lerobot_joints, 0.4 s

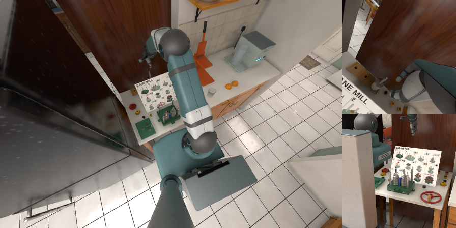R joints -3 46 81 16 -5, 744 52 379, 1 -5 -100, 99 13 0, 15, tips 15 25 125, 15 68 126, 6 43 74. Torso joints 936. Base. Camera -4 151 1006, 41 -15 -90, -35 -94 0
{"j1.pos": -3.3, "j2.pos": 45.5, "j3.pos": 81.5, "j4.pos": 15.8, "j5.pos": -5.1, "grip.pos": 16, "thumb_x.pos": 15.4, "thumb_y.pos": 25.2, "thumb_z.pos": 124.6, "index_x.pos": 15.4, "index_y.pos": 68.2, "index_z.pos": 125.7, "middle_x.pos": 6.0, "middle_y.pos": 43.2, "middle_z.pos": 74.4, "t1.pos": 935.6, "forward.pos": 0.0, "left.pos": 0.0, "turn_left.pos": 0.0}

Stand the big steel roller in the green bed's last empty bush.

{"j1.pos": -3.4, "j2.pos": 45.5, "j3.pos": 81.3, "j4.pos": 16.1, "j5.pos": -5.1, "grip.pos": 16, "thumb_x.pos": 15.2, "thumb_y.pos": 25.1, "thumb_z.pos": 124.6, "index_x.pos": 15.2, "index_y.pos": 68.1, "index_z.pos": 125.7, "middle_x.pos": 5.8, "middle_y.pos": 43.3, "middle_z.pos": 74.2, "t1.pos": 925.2, "forward.pos": 0.0, "left.pos": 0.0, "turn_left.pos": 0.0}
